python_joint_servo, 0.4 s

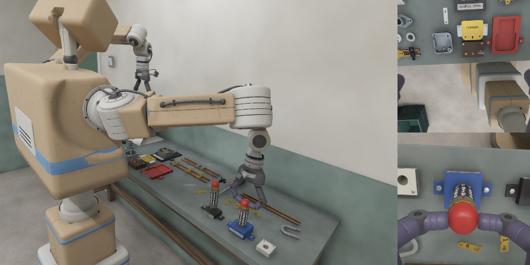R joints 111 57 -125 93 -75 13 33, 361 -448 99, -8 0 -100, -1 100 0, 21, tips 0 -20 126, 0 18 127. L joints 136 17 -115 87 -84 43 -118, 399 205 327, 0 0 -100, 0 -100 0, 126, tips 0 75 146, 0 -74 147. Torso joints 551. Base. Camera -252 -782 569, 70 64 -32, 69 -72 7
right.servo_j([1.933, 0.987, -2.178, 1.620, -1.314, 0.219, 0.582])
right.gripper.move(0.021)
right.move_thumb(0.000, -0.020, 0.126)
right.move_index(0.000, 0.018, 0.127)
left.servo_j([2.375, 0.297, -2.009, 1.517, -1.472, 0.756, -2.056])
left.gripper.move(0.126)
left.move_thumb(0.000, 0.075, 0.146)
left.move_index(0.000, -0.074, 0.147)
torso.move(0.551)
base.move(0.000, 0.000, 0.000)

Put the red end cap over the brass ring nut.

right.servo_j([1.947, 0.989, -2.173, 1.625, -1.332, 0.229, 0.581])
right.gripper.move(0.007)
right.move_thumb(0.000, -0.006, 0.122)
right.move_index(0.000, -0.004, 0.117)
left.servo_j([2.378, 0.300, -2.006, 1.523, -1.473, 0.756, -2.053])
